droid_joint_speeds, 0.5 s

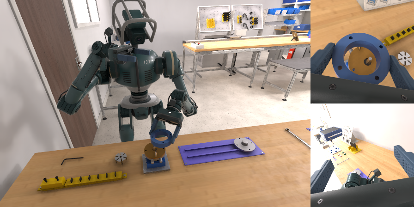R joints 72 23 -31 133 -124 72 35, 383 19 469, 54 84 -7, 84 -54 0, 110. L joints 27 17 -20 118 -144 79 -2, 523 75 153, 64 -53 -56, -64 -77 0, 95. Torso joints 404. Base. Camera 1036 -2 604, -87 10 -48, 13 99 -4

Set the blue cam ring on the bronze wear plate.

[0.00, 0.00, 0.00, 0.00, 0.00, 0.00, 0.00, 0.00, -0.02, -0.10, -0.13, -0.08, -0.15, -0.11, 0.04, 0.22, 0.000, 0.000, 0.000, 0.000]
